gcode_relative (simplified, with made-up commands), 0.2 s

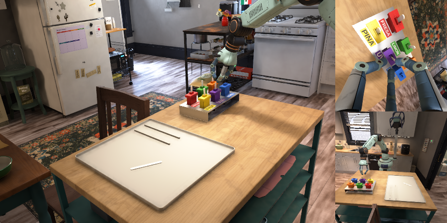R 670 -162 170, 40 2 -92, 53 -82 21, 22, tips 0 -19 147, 16 10 147, -17 9 147. Base. Camera -31 920 574, 63 -66 -40, -74 -67 -6

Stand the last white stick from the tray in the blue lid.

G91 G1 X-5.6 Y43.9 Z-5.8 A-2.7 B2.7 C12.4 S23.7
M100 (base) -0.1 -0.3 0.0
